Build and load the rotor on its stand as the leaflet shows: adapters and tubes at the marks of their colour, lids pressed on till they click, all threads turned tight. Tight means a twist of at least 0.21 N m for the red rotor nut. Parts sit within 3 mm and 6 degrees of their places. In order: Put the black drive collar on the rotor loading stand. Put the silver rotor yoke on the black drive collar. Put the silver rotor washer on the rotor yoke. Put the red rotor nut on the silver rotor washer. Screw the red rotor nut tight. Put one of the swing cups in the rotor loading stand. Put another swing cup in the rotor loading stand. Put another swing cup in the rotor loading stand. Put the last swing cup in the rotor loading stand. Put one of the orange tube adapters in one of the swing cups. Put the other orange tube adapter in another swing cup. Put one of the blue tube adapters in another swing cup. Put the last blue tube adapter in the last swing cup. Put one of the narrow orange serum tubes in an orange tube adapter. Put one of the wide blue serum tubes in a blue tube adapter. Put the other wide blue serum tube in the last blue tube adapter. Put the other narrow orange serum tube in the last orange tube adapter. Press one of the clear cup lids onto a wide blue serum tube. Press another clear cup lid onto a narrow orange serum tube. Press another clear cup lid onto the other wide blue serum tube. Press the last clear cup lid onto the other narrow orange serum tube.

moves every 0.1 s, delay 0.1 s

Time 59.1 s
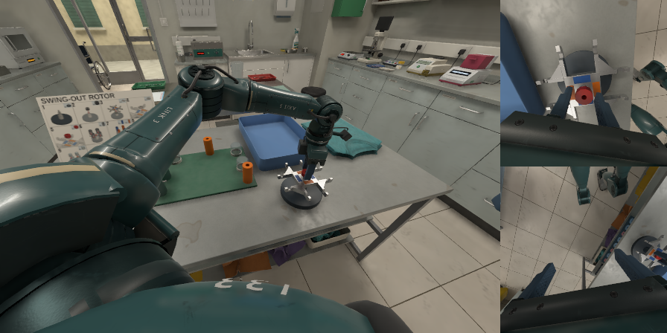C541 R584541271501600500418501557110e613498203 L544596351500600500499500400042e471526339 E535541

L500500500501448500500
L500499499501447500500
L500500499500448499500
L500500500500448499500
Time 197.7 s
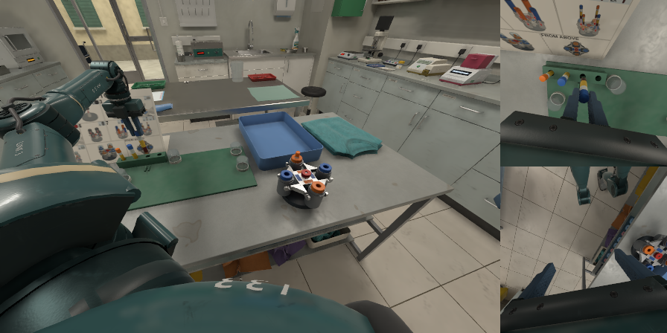C541 R584540271501600500418501557110e613498203 L386580393499600501599501514017e397537319 E535541

L538467492
L544473491
L548479490499500499500
L551483490
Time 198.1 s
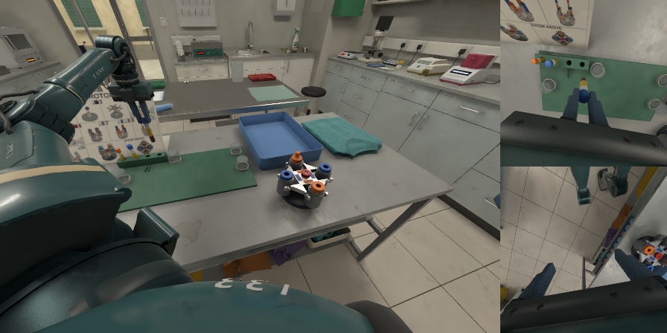C541 R584540271501600500418501557110e613498203 L403566389498600501599501514017e396536318 E535541

L552486490
L552488489
L552490489
L552490489e512495510
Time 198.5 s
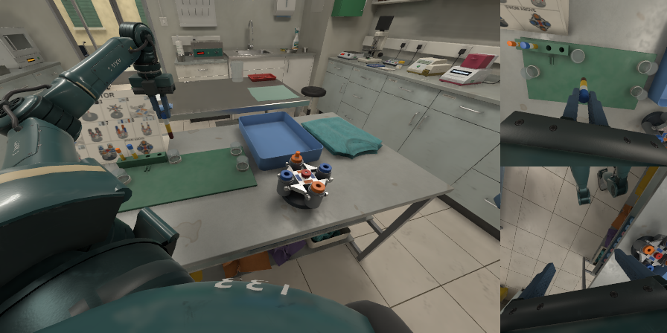C541 R584540271501600500418501557110e613498203 L425560385499600501599501514017e398535320 E535541

L552492489e513493510
L553492489500500499500
L552494489
L552495489
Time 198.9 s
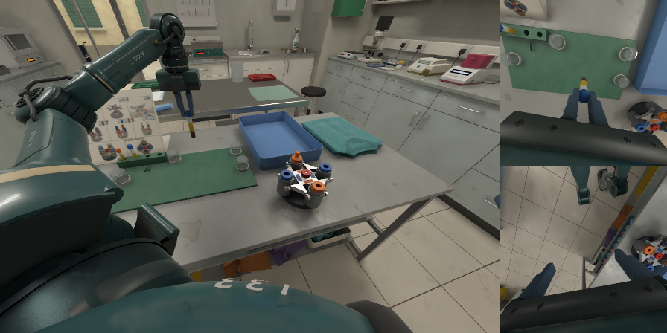C541 R584540271501600500418501557110e613498203 L445557381499600501599501514017e404532325 E535541

L552495489
L552495490e527490515
L553496489499500499500e527487513
L553496489e528483511
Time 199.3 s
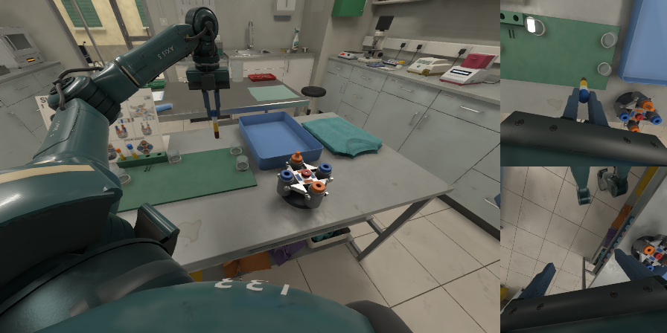C541 R584540271501600500418501557110e613497203 L467555376499600500599501514017e414530332 E535541

L553498489e530484510
L553498489e533484509
L553498489e536485508
L552499489
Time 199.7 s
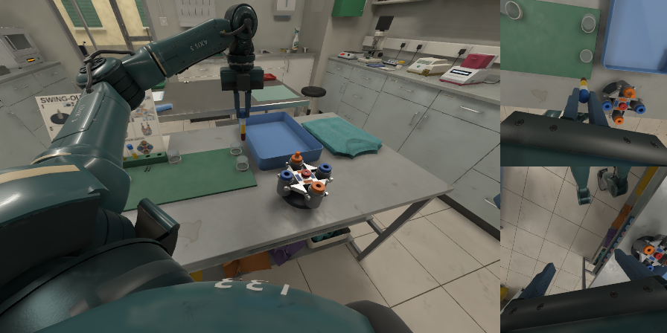C541 R584540271501600500418501557110e613498203 L490554371500600499599500514017e428523336 E535541

L551500489
L553501488500500499500
L553501489
L553501489
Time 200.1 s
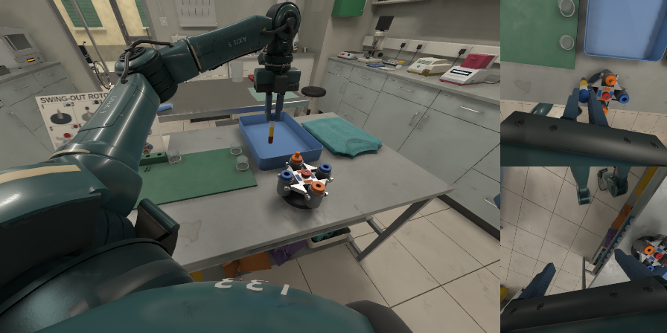C541 R584540271501600500418501557110e613497203 L516554366500600499599500514017e446519339 E535541

L552502489
L551504489
L552505489
L551507489500500499500
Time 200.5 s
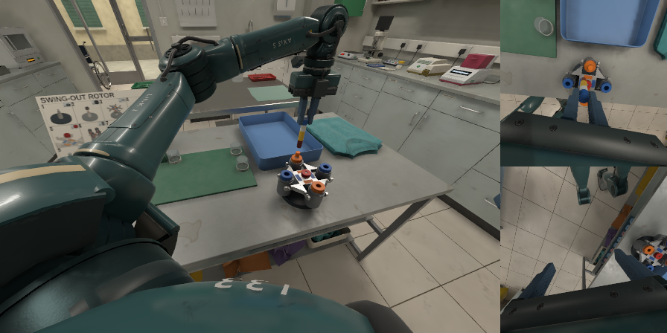C541 R584540271501600500418501557110e613498203 L539555361500600499599500514017e467518338 E535541

L550510489
L545513491
L529517494
L513519498
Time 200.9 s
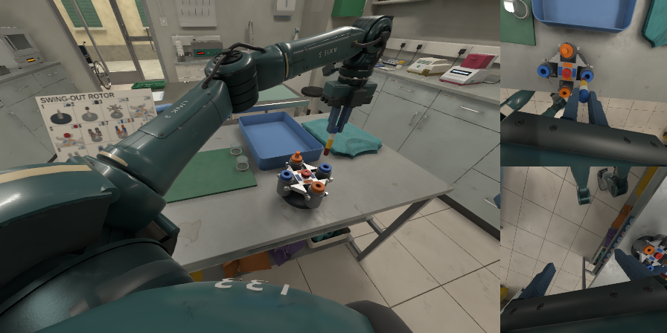C541 R584540271501600500418501557110e613498203 L557559357501600498599500514017e488519331 E535541

L503512500
hold
L500500500
hold
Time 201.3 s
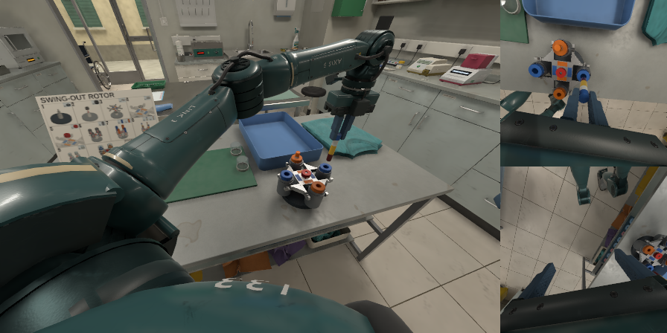C541 R584540271501600500418501557110e613497203 L561564356501600499599499514017e491522330 E535541

hold
L500500500
L500505499
L500514499
L500521500
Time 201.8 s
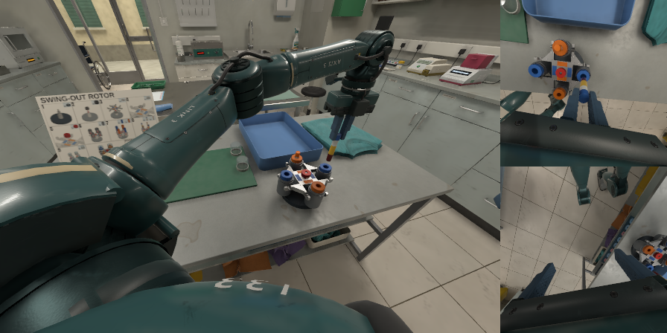C541 R584540271501600500418501557110e613498203 L561565356501600499599499514017e491522330 E535541

L500524500
L500524500
L500524499
L500524499
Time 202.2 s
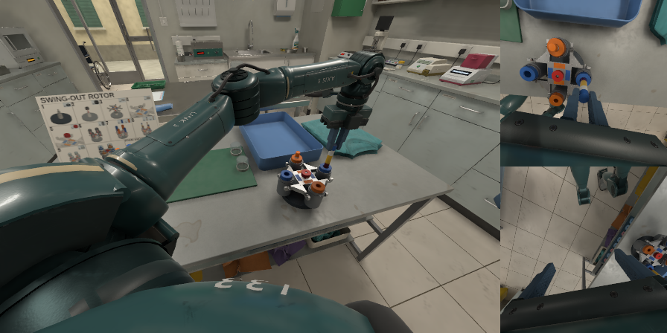C541 R584540271501600500418501557110e613498203 L561574356501600499599499514017e489527332 E535541

L500525500
L500524501
L500522500
L500516500501500500500
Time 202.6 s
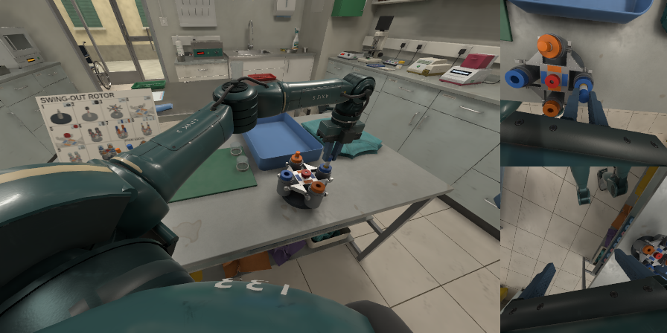C541 R584540271501600500418501557110e613498203 L561584356501600499599499514017e489532333 E535541

hold
hold
hold
L500500500
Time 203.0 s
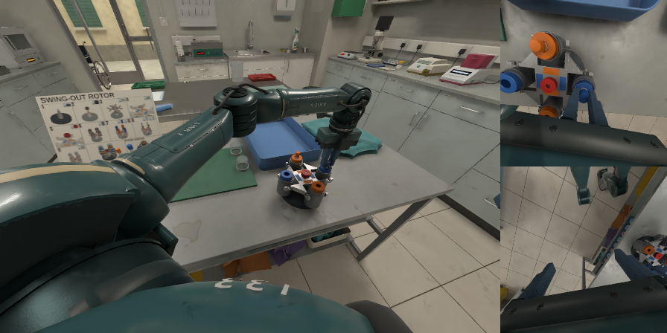C541 R584540271501600500418501557110e613498203 L561589356501600499599499514017e488534333 E535541

L500500500500500500512
hold
hold
hold
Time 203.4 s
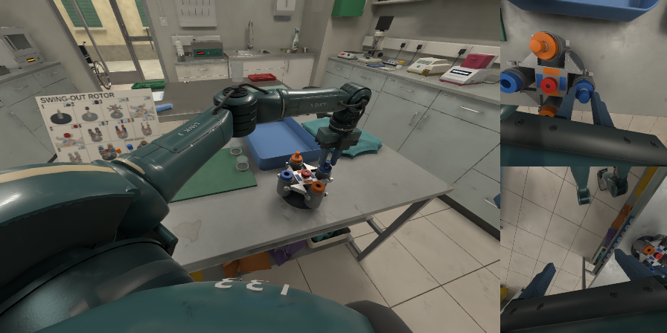C541 R584540271501600500418501557110e613498203 L561589356501600499599499514029e488534333 E535541

hold
hold
L500489500
L498478500
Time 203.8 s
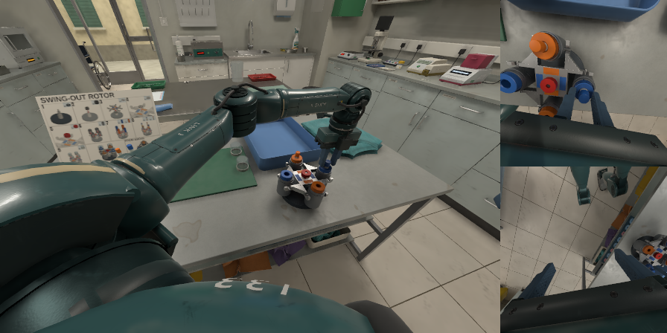C541 R584540271501600500418501557110e613498203 L561589356501600499599499514029e488534333 E535541

L487469502
L474467505
L461472508
L452478509500500501504
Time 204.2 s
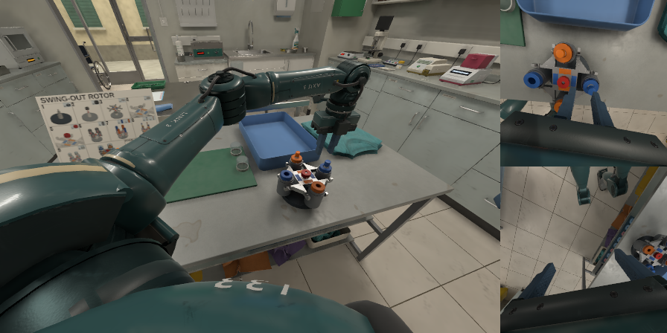C541 R584540271501600500418501557110e613498203 L553576357501600500599499514029e483528335 E535541

L448484510
L448488510e450492508
L447490510
L446492510
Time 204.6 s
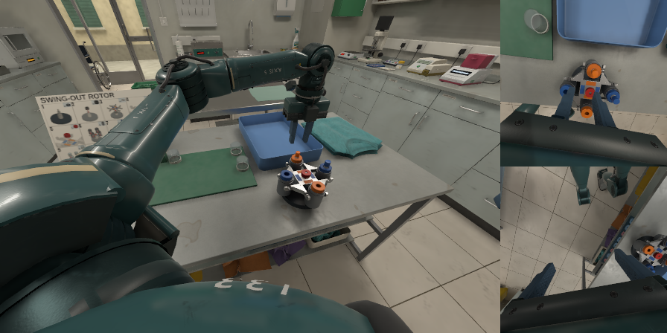C541 R584540271501600500418501557110e613498203 L534570361501600500599499514033e462524340 E535541

L447494510
L447495510
L447495510
L447496510
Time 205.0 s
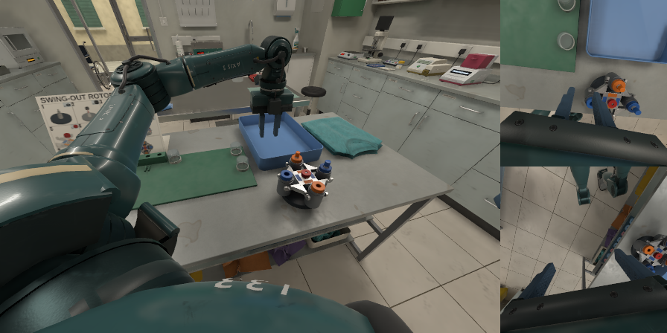C541 R584540271501600500418501557110e613498203 L508566366501600500599499514033e440525340 E535541

L447497510
L447498510
L446498511
L446498510500500501500
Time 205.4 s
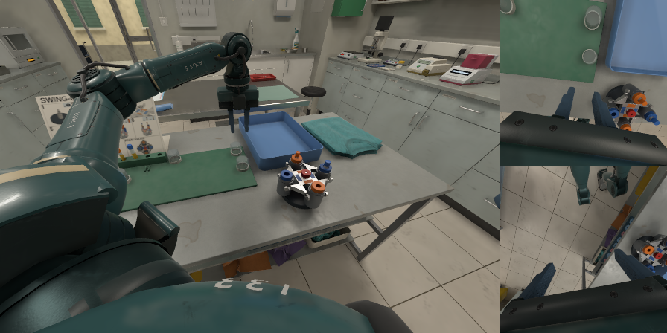C541 R584540271501600500418501557110e613498203 L485565370501600500599499514033e422527335 E535541

L446499510
L446500510
L446501510
L447502510
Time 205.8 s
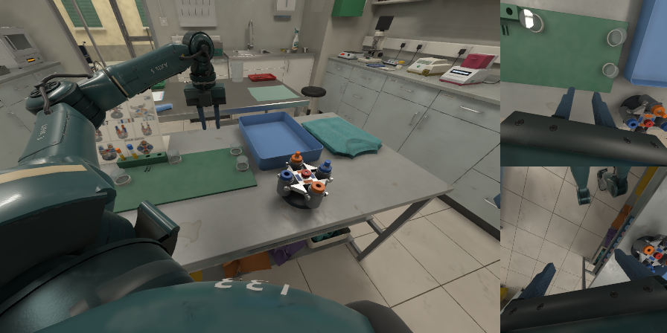C541 R584540271501600500418501557110e613498203 L461565374500600500599500514033e408531328 E535541

L447502510
L448503510
L447504510500500501500
L446505510
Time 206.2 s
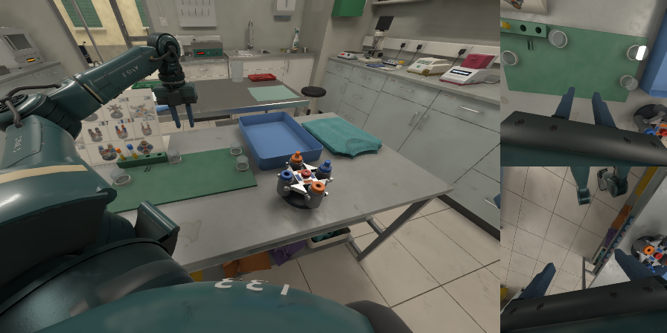C541 R584540271501600500418501557110e613498203 L441566378500600500599500514033e399534320 E535541

L447505510
L447506510
L447507510
L447508510
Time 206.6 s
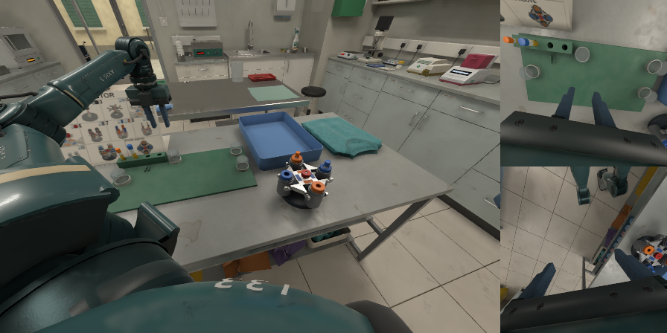C541 R584540271501600500418501557110e613498203 L415568383500600500599500514033e393536315 E535541

L448510510500500501500
L449511510
L450514510
L451518509
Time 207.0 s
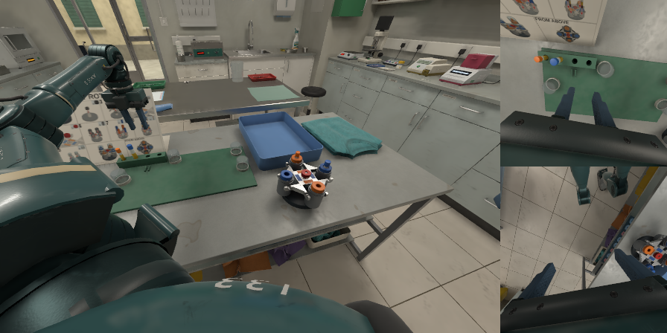C541 R584540271501600500418501557110e613498203 L393573387500600500599500514033e393537314 E535541

L455524509
L462529508
L477528506
L490524503
